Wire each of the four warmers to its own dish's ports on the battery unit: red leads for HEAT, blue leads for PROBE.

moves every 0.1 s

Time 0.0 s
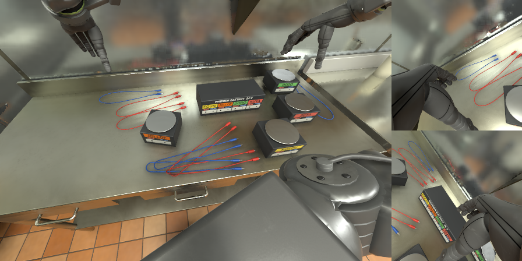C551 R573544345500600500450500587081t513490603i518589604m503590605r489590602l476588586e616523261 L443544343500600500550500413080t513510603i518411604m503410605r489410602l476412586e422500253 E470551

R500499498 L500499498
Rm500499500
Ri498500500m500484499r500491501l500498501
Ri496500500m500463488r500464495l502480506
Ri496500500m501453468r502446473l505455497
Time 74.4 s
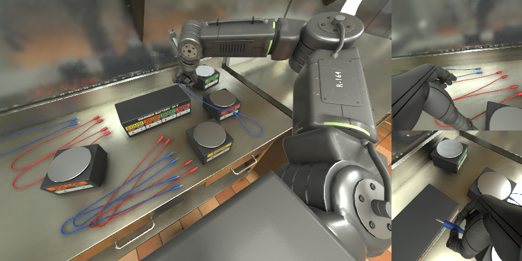C551 R485581372435576503562550561001t515529591i516548592m505537554r492536548l482535544e570531329 L361587294534584543576503435080t513510603i518411604m503410605r489410602l476412586e380547186 E470551

R509535500499505491500
R515555500498509484500
R523569501499511480500e477515510
R530576501500511477500i501495497m500500501r500500501e475517510
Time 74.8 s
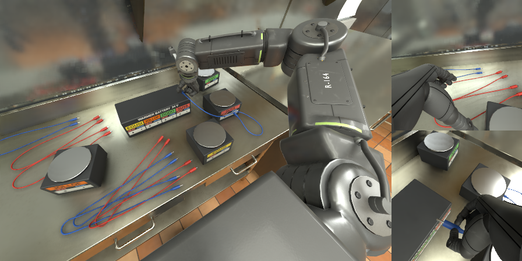C551 R489596372447584506573542555001t515529591i516548592m505537554r492536548l482535544e566535331 L361587294534584543576503435080t513510603i518411604m503410605r489410602l476412586e380547186 E470551

R534577501502511478500t501505498i501494496e474521510
R528576500502508483500t501506498i501493496m500500499r500500499e477526509
R517572499t501507497i501492496e479530508
R508562499t501508497l500500499e482528506
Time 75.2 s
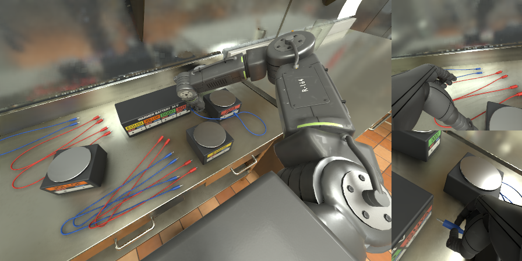C551 R499620373465593512584526548000t515529591i515547592m505537553r492536548l482535544e559542334 L361586294534584543576503435080t513510603i518411604m503410605r489410602l476412586e380547186 E470551

R504549498t501509496i502491495
R502531498
Rt500509495
Rt500508496i500492496
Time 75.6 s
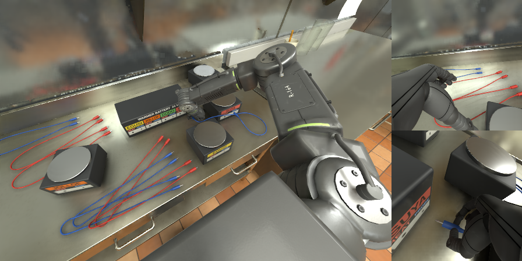C552 R499632372466593512585524547000t515529591i517547592m505537553r492536547l481535543e556548335 L361586294534584543576503435080t513510603i518411604m503410605r489410602l476412586e380547186 E470551

Rt500505497i499494497
Rt500504498i499495498
Rm500500501r500500501l501500501
hold
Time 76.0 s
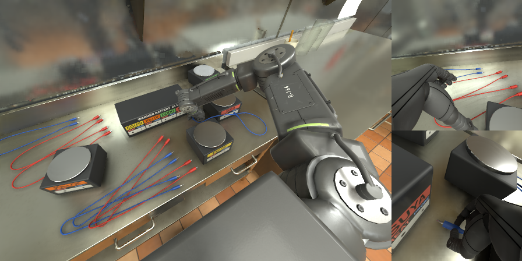C551 R499633372466593512585524547001t515529591i515547592m505537553r492536547l482535543e555548335 L361586294534584543576503435080t513510603i518411604m503410605r489410602l476412586e380547186 E470551

hold
R498499504504501502500
R495500509508503504500
R493500512510504506500
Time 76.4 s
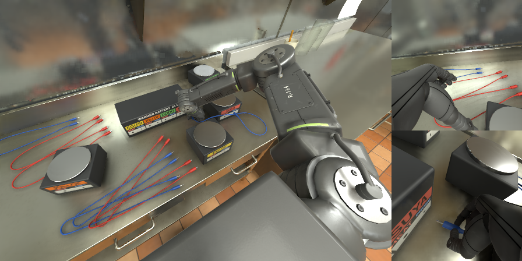C551 R499633374465592515585524547001t515529591i515547592m505537554r492536548l482535544e555548335 L361586294534584543576503435080t513510603i518411604m503410605r489410602l476412586e380547186 E470551

R493500513511504506500
R495499509508503505500
R498499505
hold
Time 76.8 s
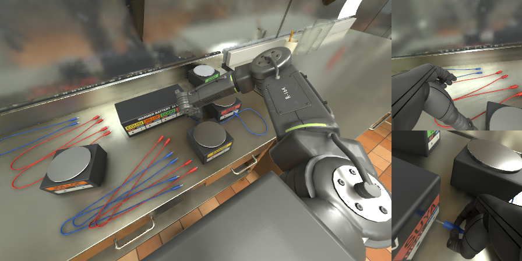C551 R496633377461589525585524546001t514529591i515547592m505537554r492536548l482535544e554550335 L361586294534584543576503435080t513510603i518411604m503410605r489410602l476412586e380547186 E470551

hold
hold
hold
R501500501498501499500t500506497i501494497m500500501
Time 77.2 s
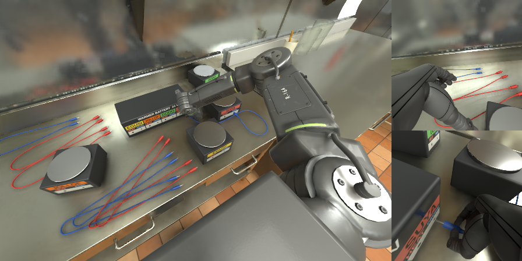C551 R496633378461588526585525546001t514529591i515547592m505537554r492536548l482535544e554550335 L361586294534584543576503435080t513510603i518411604m503410605r489410602l476412586e380547186 E470551

R500500502496502498500
R499499503496502498500t501506497m500500499r500500499
R499499503l500500499
R499499503
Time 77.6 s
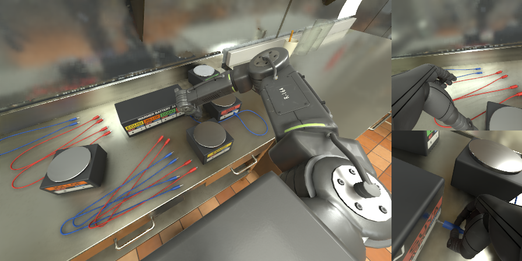C551 R496633379463590523586525544000t514529591i515547592m505537553r492536548l482535543e553550336 L361586294534584543576503435080t513510603i518411604m503410605r489410602l476412586e380547186 E470551

R499499503
hold
hold
R500500501
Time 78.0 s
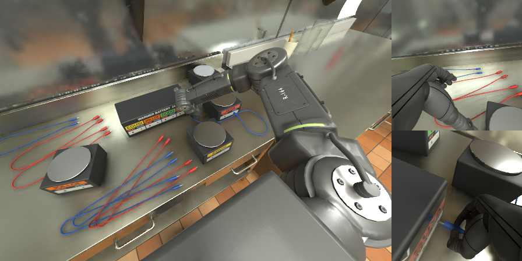C551 R496633379463590523587525544000t514529591i515547592m505537553r492536547l482535543e552550336 L361586294534584543576503435080t513510603i518411604m503410605r489410602l476412586e380547186 E470551

Rt501508497i501493496
Rt502509496i502491495
Rt502510495i502490494
Rt503513493i503487492
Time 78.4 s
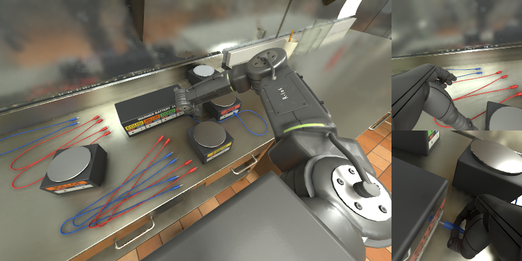C551 R495633380463590523587525544000t514529591i516547592m505537553r492536547l482535543e552550336 L361586295534584543576503435080t513510603i518411604m503410605r489410602l476412586e380547186 E470551

R499499501499502499500t503519488i504482487
R499499502498503499500t504522485i505480484
R498499504i505479483
R498499505t504522485
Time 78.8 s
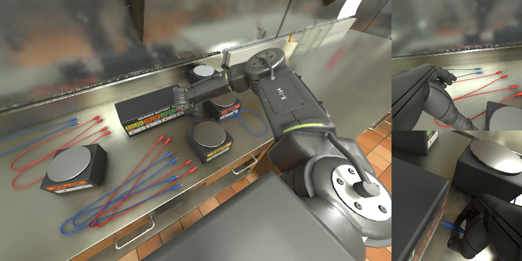C551 R495633380464591523588524541000t514530590i515547592m505537553r492536547l482535543e550551336 L361586295534584543576503435080t513510603i518411604m503410605r489410602l476412586e380547187 E470551

R497499505
R497500505499500499500
hold
R499500503500500500500
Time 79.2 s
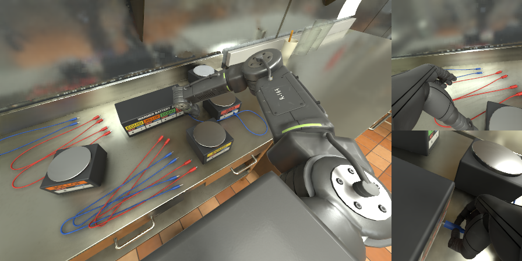C551 R494633381465591522588524541000t513530590i515548593m505537553r492536547l482535543e549551336 L361586295534584543576503435080t513510603i518411604m503410605r489410602l476412586e380547187 E470551

hold
hold
hold
hold
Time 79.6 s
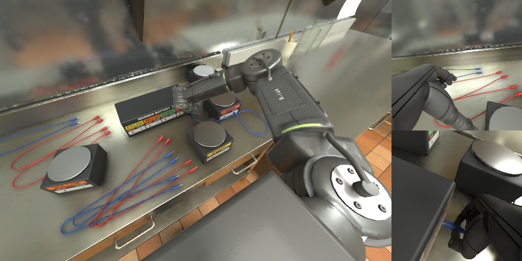C551 R494633381465591522588524541000t513530590i515547593m505537553r492536547l482535543e549551336 L360586295534584543576503435080t513510603i518411604m503410605r489410602l476412586e380547187 E470551

hold
R500500501t503513493i503487492
R501500500t500501499i500498499
Rt500499500i500501500
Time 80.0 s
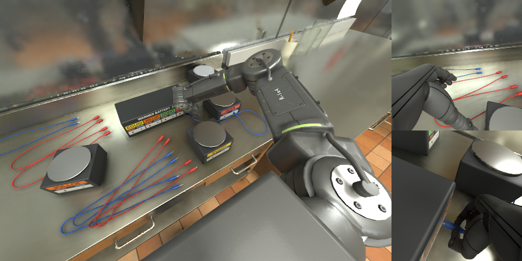C551 R494633381465591522588524541000t513530590i515547592m505537553r492536547l482535543e549551336 L360586295534584543576503435080t513510603i518411604m503410605r489410602l476412586e380547187 E470551

R501499499t500498500i500502500
R503499495t501498500i500502500
R505499491t501497500i500502500
R507500489500496500500t500497500i499503500
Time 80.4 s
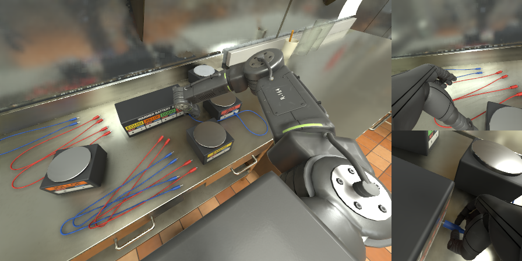C552 R495633380465591522588524541003t513528590i515550593m505537553r492536547l482535543e550551336 L361586294534584543576503435080t513510603i518411604m503410605r489410602l476412586e380547186 E470551

R506501489501492500500t500499500
Ri500501500
Ri500501499m500499503r500499502l500499502
Rt501500500i500500499m500499506r500499503l500498505
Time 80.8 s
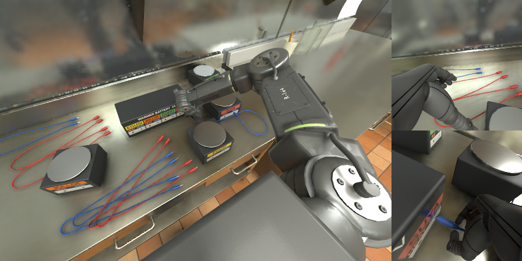C551 R496633377463591521585524547006t513526590i515552592m505537554r492535548l482535543e553550336 L361586294534584543576503435080t513510603i518411604m503410605r489410602l476412586e380547186 E470551

Rt501500500m500499506l500499504
Rm500500505r500499505
Rm500500504l500500501
Rt500502500i500497500r500499505l501499503
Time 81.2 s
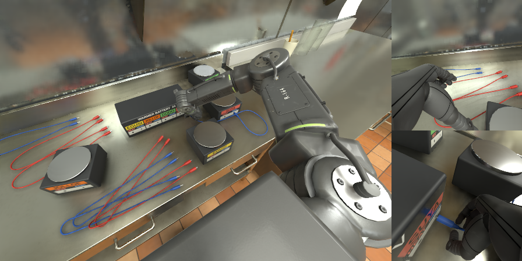C551 R496633377463591520585524547005t514526590i515552592m505536560r492534552l482533547e553550335 L361586294534584543576503435080t513510603i518411604m503410605r489410602l476412586e380547186 E470551

R502500499t501504500i501495500
R502501499i501495500
Rt500503500i500495500
R502501499t500503500i501495500
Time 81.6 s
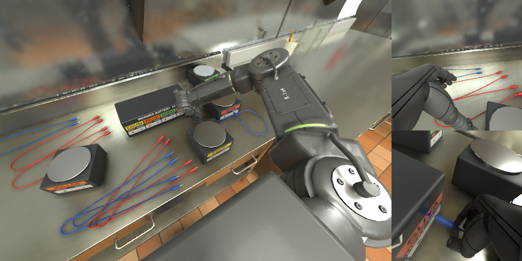C551 R496633377463591520585524547000t515530590i515548592m506536562r492533556l482532550e553550335 L361586294534584543576503435080t513510603i518411604m503410605r489410602l476412586e380547186 E470551

Ri500499500
Rt500501499i500497498
Rt501506497i501493496m500501498r500500498l500501499
Rt501509495i502489494m500500497l500500498
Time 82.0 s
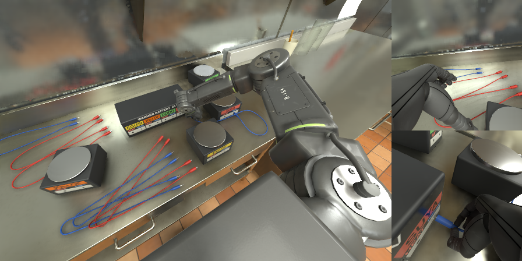C551 R496634377463591520585524547000t515531590i516546592m506536562r492533556l482533550e553551335 L361586294534584543576503435080t513510603i518411604m503410605r489410602l476412586e380547186 E470551

R499499502t501510495i502489494r500500497
R497499505m500500497l501500498
R495499507r500500497l501500498
R494499508m500500497
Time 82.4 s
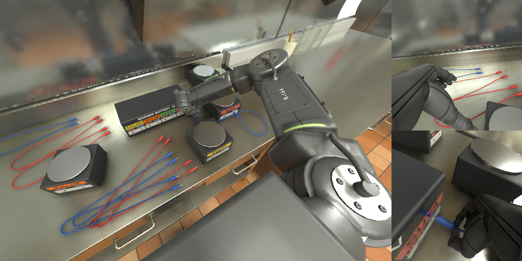C551 R496634378463591520585524547000t514531590i517545592m506537558r492533552l483533547e552551336 L361586295534584543576503435080t513510603i518411604m503410605r489410602l476412586e380547187 E470551

R494499509r500500498l500500498
R495499507m500500497r500500498l500500498
R499500502
R502499497m500500498r500500498l500501498
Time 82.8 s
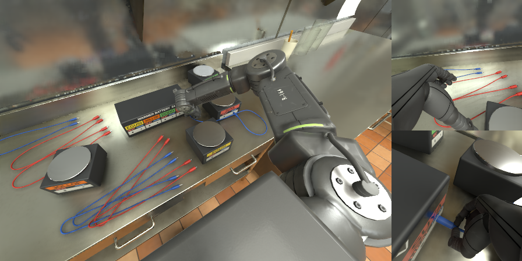C551 R495634379463591520585524547000t514532590i516545592m506537555r492533550l483533545e551551336 L360586295534584543576503435080t513510603i518411604m503410605r489410602l476412586e380547187 E470551

R502499496
Rm500501499r499501498
hold
hold
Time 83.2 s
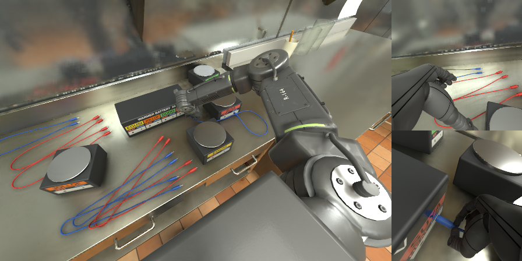C552 R496634378463591520585524547000t515532590i517545592m506537553r492534548l482534543e553551335 L361586294534584543576503435080t513510603i518411604m503410605r489410602l476412586e380547186 E470551

hold
hold
R501499499r500501500l500501500
Rt500506497i500494496m500500502r500501501l500500501
Rt500499499i499502498m500500505r500501504l500499504
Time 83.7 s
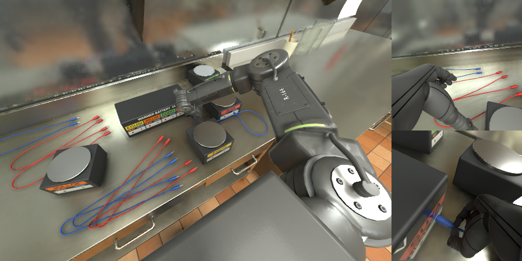C552 R496633378463591520585524547000t515531590i516545592m506537554r492535548l482534544e553551335 L361586294534584543576503435080t513510603i518411604m503410605r489410602l476412586e380547186 E470551

R501499499t500493501i499509500m500501506r500499504
Rt500492501i499510500m500499507r500499503
Rt499493501r500498503
Rt499498500i499503500l500500501
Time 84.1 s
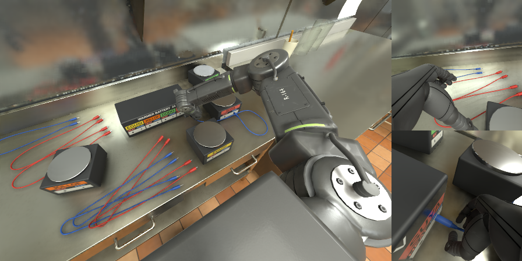C551 R496633378463591520585524547009t515524591i515554591m506537561r492533552l482533547e553551336 L361586294534584543576503435080t513510603i518411604m503410605r489410602l476412586e380547186 E470551

Rr500500502l500500501
Ri500499500l500500501
Rr500501501l500500501
Rl500500501
R503495499r500500501l501500501
R504490497r500500501l501500501
